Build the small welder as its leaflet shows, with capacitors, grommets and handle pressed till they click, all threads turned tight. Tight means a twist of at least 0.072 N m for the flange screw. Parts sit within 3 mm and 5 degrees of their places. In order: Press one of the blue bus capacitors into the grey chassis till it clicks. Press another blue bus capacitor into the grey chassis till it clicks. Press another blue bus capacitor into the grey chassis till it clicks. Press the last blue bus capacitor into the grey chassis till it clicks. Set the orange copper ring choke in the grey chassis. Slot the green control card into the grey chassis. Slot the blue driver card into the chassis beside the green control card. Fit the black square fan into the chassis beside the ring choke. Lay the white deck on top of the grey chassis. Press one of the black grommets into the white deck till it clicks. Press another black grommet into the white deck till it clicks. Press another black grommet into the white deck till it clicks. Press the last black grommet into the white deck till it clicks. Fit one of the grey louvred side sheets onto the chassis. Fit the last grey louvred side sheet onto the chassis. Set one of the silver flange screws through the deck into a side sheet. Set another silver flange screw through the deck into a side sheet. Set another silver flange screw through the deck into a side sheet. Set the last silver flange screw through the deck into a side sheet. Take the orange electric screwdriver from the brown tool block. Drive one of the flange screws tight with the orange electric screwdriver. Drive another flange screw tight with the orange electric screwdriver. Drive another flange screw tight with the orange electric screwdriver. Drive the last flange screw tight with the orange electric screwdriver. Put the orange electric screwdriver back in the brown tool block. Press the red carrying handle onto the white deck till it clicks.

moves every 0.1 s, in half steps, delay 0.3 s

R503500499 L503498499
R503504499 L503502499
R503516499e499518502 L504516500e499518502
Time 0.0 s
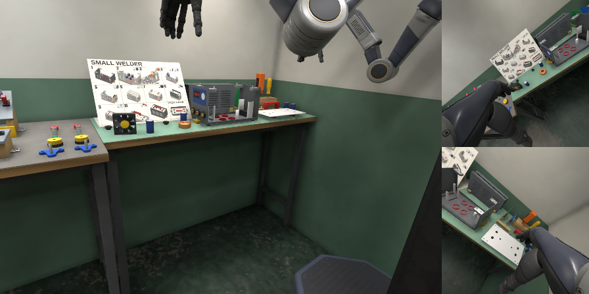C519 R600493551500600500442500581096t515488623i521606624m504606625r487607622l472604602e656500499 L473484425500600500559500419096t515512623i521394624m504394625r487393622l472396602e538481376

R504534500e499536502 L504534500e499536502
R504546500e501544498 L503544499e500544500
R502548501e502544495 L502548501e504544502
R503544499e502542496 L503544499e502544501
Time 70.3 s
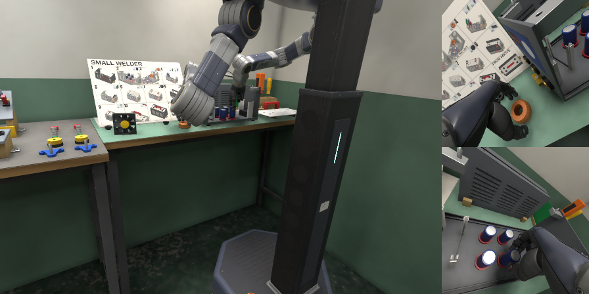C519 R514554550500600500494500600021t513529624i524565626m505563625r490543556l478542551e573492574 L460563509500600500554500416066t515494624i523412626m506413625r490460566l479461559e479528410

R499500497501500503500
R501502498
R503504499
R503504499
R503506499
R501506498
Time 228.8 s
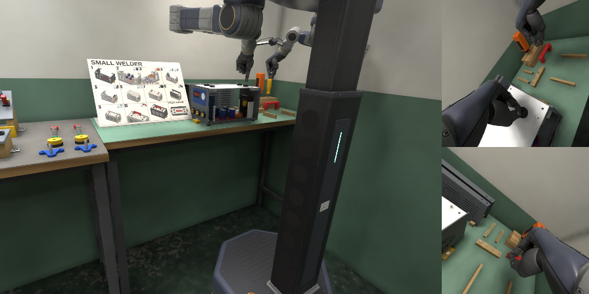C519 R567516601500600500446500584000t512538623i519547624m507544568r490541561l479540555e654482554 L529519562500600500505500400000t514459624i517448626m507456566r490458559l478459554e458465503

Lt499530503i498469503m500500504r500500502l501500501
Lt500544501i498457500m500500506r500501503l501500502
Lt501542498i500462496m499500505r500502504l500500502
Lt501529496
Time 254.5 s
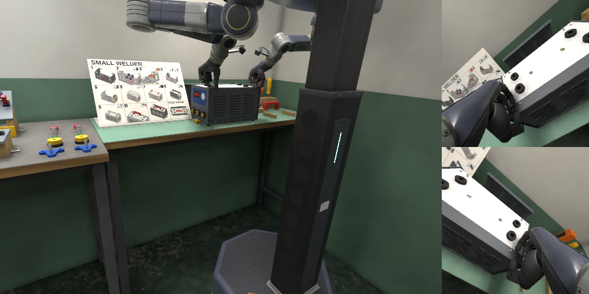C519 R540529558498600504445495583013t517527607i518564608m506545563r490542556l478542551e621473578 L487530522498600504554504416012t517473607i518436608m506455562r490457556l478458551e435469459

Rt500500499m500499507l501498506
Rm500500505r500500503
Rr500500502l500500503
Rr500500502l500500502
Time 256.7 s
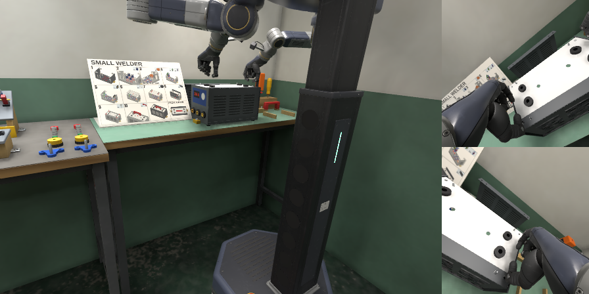C519 R532524572495600502445496584016t517525606i517569608m506543574r490540566l479539560e623471577 L484517532499600506554505416015t517474606i517432607m506456574r490460565l478461559e435463461

R450502592497500507500e468514509 L470512596504500495500e512520546
R450502592497500507500e461514510 L470512596506500496500e514520546
R448502593497500507500e454512512 L470512596506500496500e515520549
R453504585498500506500e451512510 L470512596504500495500e521522556
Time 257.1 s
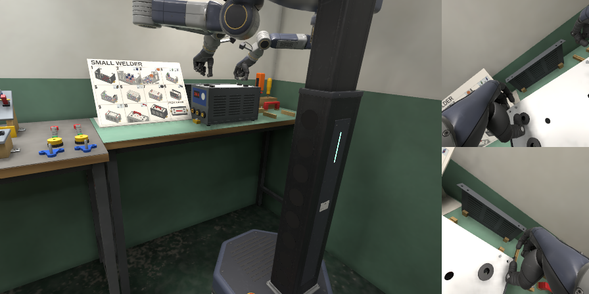C519 R521524594491600499445496584016t517525606i517569608m506543574r490540566l479539560e618473578 L478520554504600507554504416015t517474606i517432607m506456574r490459566l478461559e437467471

R462508569500500504500e454514507 L470512598503500497500e523520556
R476514544500500504500e471516503 L474514587503502497500e526522553
R491518516 L480518572505500498500e525520545
R498514499 L488520545
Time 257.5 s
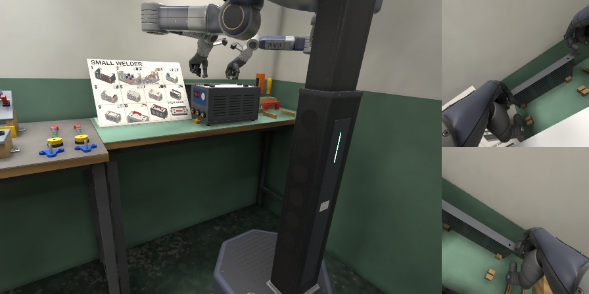C519 R510525613487599496445497584017t517525606i517569608m506543574r490540566l479539560e609475581 L471523576507599509555504416015t517474606i517432607m506456574r490459566l478461559e442471483

R501506496 L496522516503500499500
L498516499
hold
hold
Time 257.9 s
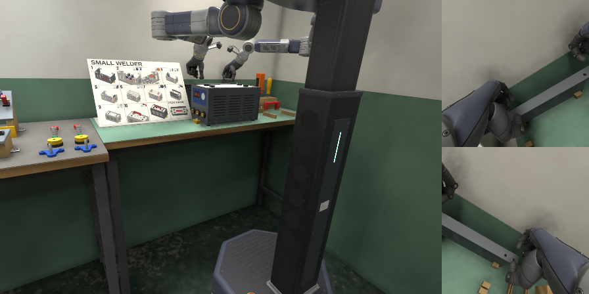C519 R507528617486599496445496584017t517525606i517569608m506543574r490540566l479539560e607478581 L467526590509599511554504416015t517474606i517432607m506456574r490459566l478461559e446474489

hold
hold
R500504496 L501506496
R500510496 L500514496
R498512495 L499516497501500503500
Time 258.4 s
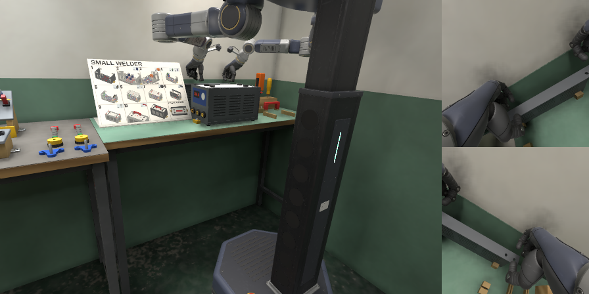C519 R508529617486599496445496584017t517525606i517569608m506543574r490540566l479539560e607478581 L467528590510599511554504416015t517474606i517432607m506456574r490459566l478461559e446475489

R500512496502500501500 L499512497
R501510498 L501508498
R501506498 L501506498
R501506498 L501506498
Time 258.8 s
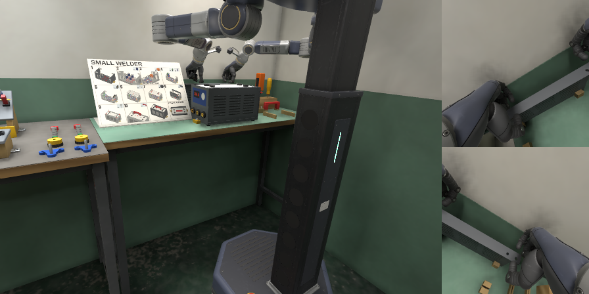C519 R507531617486599496445496584017t517525606i517569608m506543574r490540566l479539560e607479580 L467531590508599512554505416015t517474606i517432607m506456574r490459566l478461559e446477489

R501506496 L501508498
hold
R501500498
Rt500504500i500496500 Lt500496500i500504500
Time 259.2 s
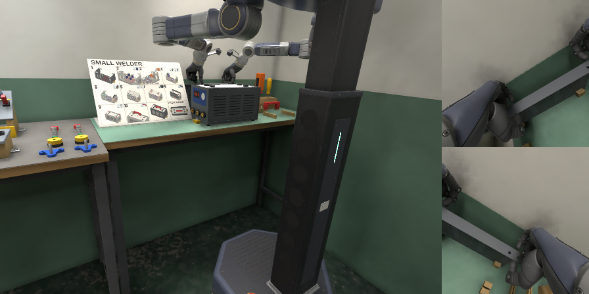C519 R507533617485599496445495584017t517525606i517569608m506543574r490540566l479539560e607480580 L467533590508599512554505416015t517474606i517432607m506456574r490459566l478461559e446478489

Rt500505500i500495500 Lt500495500
Li500504500
Ri500495500 Lt500499500i500505500
Rt500499499i500498499 Lt500500499i500502499
